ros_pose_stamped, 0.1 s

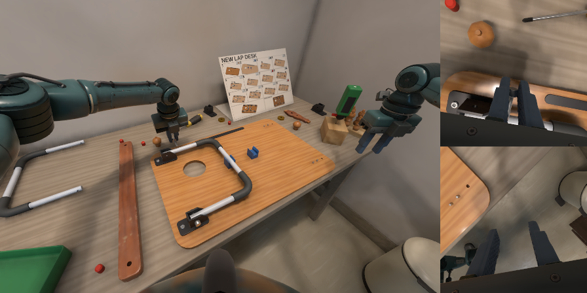R 507 -449 117, 0 -1 -100, -2 -100 1, 40. L 639 179 58, 22 11 -97, 47 -88 1, 12. Base. Head 0 40. Camera 114 0 457, 77 0 -64, 0 -100 0
right_pose: {position: {x: 0.5072, y: -0.4493, z: 0.1173}, orientation: {x: 1.000, y: -0.011, z: 0.001, w: 0.004}}
right_gripper: {position: 0.0398}
left_pose: {position: {x: 0.6388, y: 0.1791, z: 0.0585}, orientation: {x: -0.962, y: -0.243, z: -0.123, w: 0.028}}
left_gripper: {position: 0.0120}
base: {forward: 0.0000, left: 0.0000, turn_left: 0.000}
head: {pan: 0.000, tilt: 0.699}

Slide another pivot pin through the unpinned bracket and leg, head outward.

right_pose: {position: {x: 0.5071, y: -0.4492, z: 0.1172}, orientation: {x: 1.000, y: -0.011, z: 0.001, w: 0.005}}
left_pose: {position: {x: 0.6390, y: 0.2056, z: 0.0539}, orientation: {x: -0.962, y: -0.243, z: -0.123, w: 0.027}}
left_gripper: {position: 0.0026}
base: {forward: 0.0000, left: 0.0001, turn_left: 0.000}
